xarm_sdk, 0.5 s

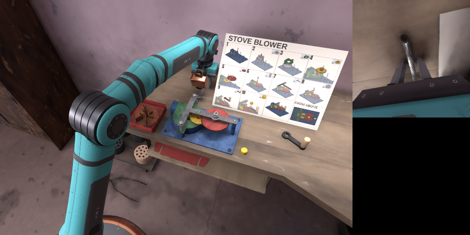R 918 71 813, -3 -1 -100, 32 -95 0, 32. Camera 235 -382 1583, 45 44 -77, 63 -78 -7
arm.set_servo_cartesian([917.7, 71.4, 812.5, -180.0, 1.8, 18.5])
arm.set_gripper_position(247)

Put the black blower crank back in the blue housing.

arm.set_servo_cartesian([918.5, 71.6, 834.7, -179.9, 1.4, 18.5])
